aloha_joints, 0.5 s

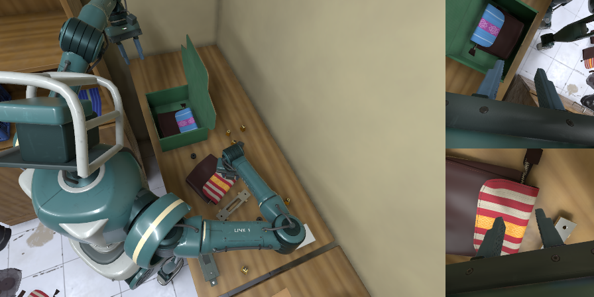R joints 84 56 -97 120 -105 79 40, 406 -217 66, 12 0 -99, 43 -90 6, 45. L joints 142 -9 135 77 45 102 32, 455 299 355, -13 -41 -90, -95 30 0, 46. Torso joints 418. Base. Camera -8 -375 965, 47 25 -85, 57 -81 8
[2.478, -0.155, 2.356, 1.351, 0.784, 1.779, 0.551, 0.42, 1.465, 0.980, -1.693, 2.096, -1.839, 1.374, 0.697, 0.41, 0.418, 0.000, 0.000, 0.000]

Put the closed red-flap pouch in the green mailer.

[2.481, -0.154, 2.354, 1.341, 0.782, 1.788, 0.557, 0.42, 1.448, 1.082, -1.704, 2.345, -2.039, 1.386, 1.395, 0.41, 0.414, 0.000, 0.000, 0.000]
